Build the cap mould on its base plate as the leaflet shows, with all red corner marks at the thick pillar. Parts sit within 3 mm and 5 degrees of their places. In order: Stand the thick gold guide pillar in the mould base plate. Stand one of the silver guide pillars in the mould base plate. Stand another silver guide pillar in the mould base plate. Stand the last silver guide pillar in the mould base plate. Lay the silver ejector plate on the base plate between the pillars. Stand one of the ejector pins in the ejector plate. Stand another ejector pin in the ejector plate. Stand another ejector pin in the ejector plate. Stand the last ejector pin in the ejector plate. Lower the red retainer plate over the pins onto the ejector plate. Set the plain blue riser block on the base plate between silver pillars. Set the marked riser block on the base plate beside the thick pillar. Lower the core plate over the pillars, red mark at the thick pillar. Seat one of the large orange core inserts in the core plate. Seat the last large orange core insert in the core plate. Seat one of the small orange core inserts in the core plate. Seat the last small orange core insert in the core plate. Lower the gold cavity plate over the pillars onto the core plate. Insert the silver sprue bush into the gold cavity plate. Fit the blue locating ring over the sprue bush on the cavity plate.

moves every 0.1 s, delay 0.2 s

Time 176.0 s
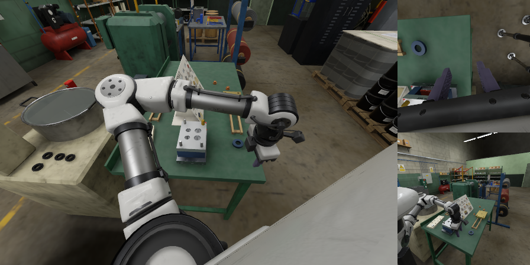C547 R550607308503600506505506400048e459547320 E474547

hold
hold
hold
hold
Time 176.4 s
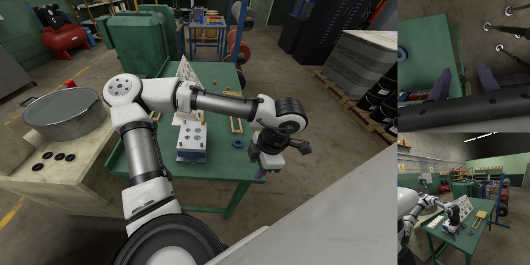C547 R549607304500600501501501400048e461547321 E474547

hold
hold
R501501500
hold
R500500500
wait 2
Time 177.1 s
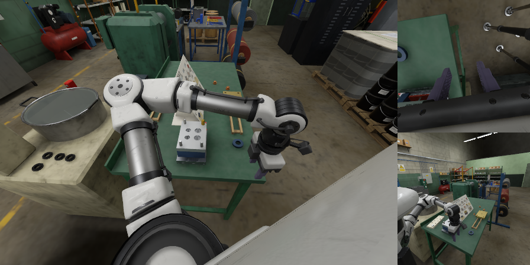C547 R550607304500600501501501400048e461548321 E474547

B499498501
B498496504
B496493507
B495490510
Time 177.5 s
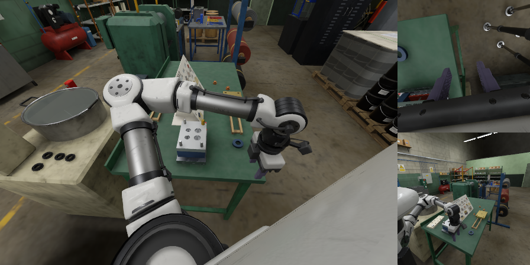C547 R549607304500600501501501400048e461548321 E474547

B493487513
B491484516
B490481519
B489478522
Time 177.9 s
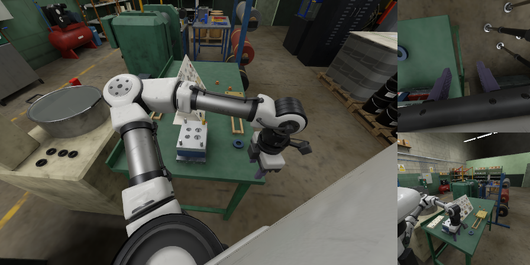C547 R549607304500600501501501400048e461548321 E474547

B488475524
B486472526
B485470529
B484468532
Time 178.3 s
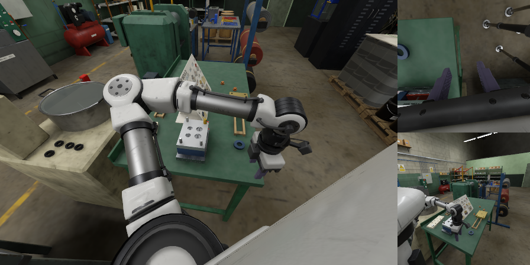C547 R549607304500600501501501400048e460548322 E474547

B483466534
B481464535
B480461537
B480459539
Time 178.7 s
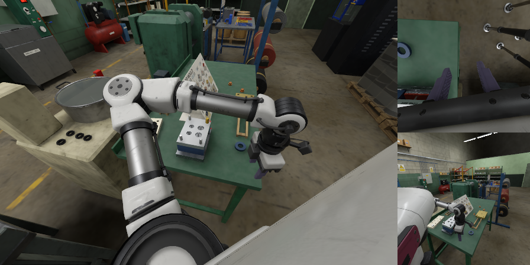C547 R549607304500600501501501400048e460548322 E474547

B480458541
B479457543
B478455544
B478454545
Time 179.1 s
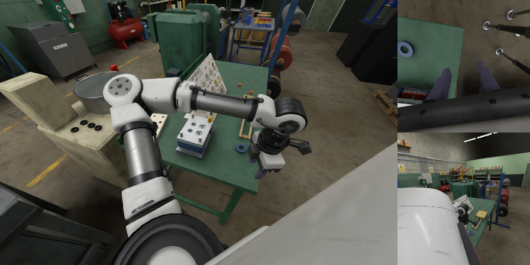C547 R549607304500600501501501400048e460548322 E474547

B477453545
B477453546
B477452546
B477452547
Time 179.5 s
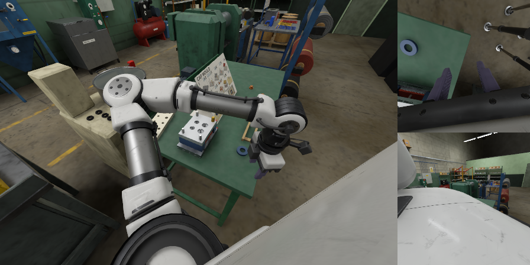C547 R549607304500600501501501400048e460548322 E474547

B476451547
B476452547
B476452547
B477452546
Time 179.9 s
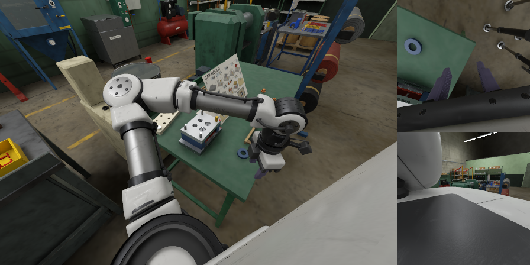C547 R549607304500600501501501400048e461548321 E474547

B477453545
B478454544
B478455544
B479456543
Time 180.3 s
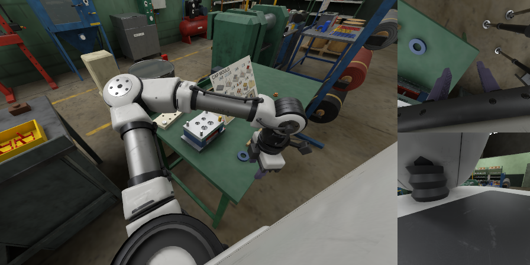C547 R549607304500600501501501400048e461548321 E474547

B479458541
B480460539
B481462538
B482463536
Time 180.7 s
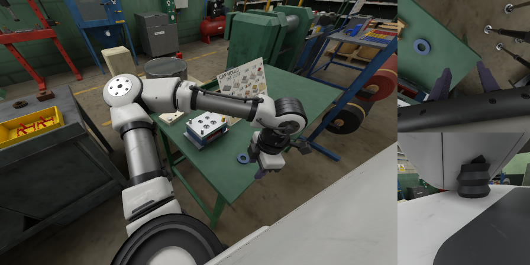C547 R549607304500600501501501400048e460548322 E474547

B483465534
B484467531
B485470529
B486473527
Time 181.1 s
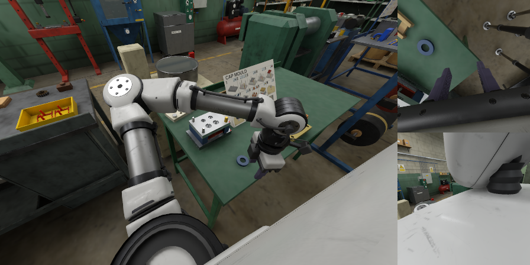C547 R549607304500600501501501400048e460548321 E474547

B487476525
B488478522
B490480519
B492483516
